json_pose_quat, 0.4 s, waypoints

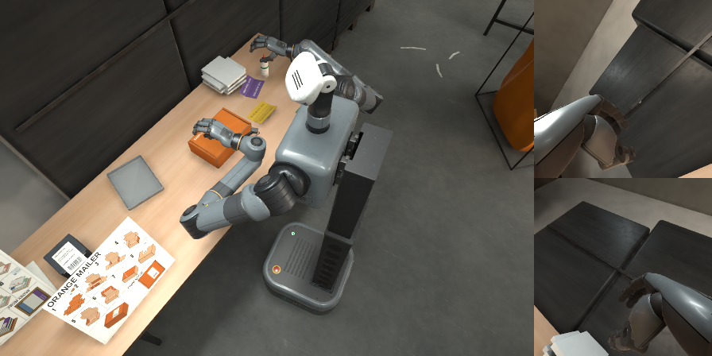R 504 -500 1141, 79 16 -59, 58 11 81, 52, tips 17 13 123, 27 81 125, 6 81 125, -16 81 121. L 491 -5 1172, 86 9 -50, -50 -4 -87, 31, tips 17 -23 124, 26 -71 125, 6 -70 125, -15 -71 121. Base. Camera -127 644 2237, 25 -45 -86, -90 -43 -4
{"right": {"position": [0.504, -0.500, 1.141], "rotation": [0.286, 0.567, 0.689, 0.349], "gripper": 0.052, "thumb": [0.017, 0.013, 0.123], "index": [0.027, 0.081, 0.125], "middle": [0.006, 0.081, 0.125], "ring": [-0.016, 0.081, 0.121]}, "left": {"position": [0.491, -0.005, 1.172], "rotation": [0.375, -0.640, 0.583, -0.331], "gripper": 0.031, "thumb": [0.017, -0.023, 0.124], "index": [0.026, -0.071, 0.125], "middle": [0.006, -0.070, 0.125], "ring": [-0.015, -0.071, 0.121]}, "base": [0.000, 0.000, 0.000]}

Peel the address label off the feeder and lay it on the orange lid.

{"right": {"position": [0.505, -0.500, 1.141], "index": [0.026, 0.080, 0.125], "ring": [-0.015, 0.081, 0.121]}, "left": {"position": [0.491, -0.004, 1.172], "middle": [0.006, -0.071, 0.124]}, "base": [0.000, 0.000, 0.226]}
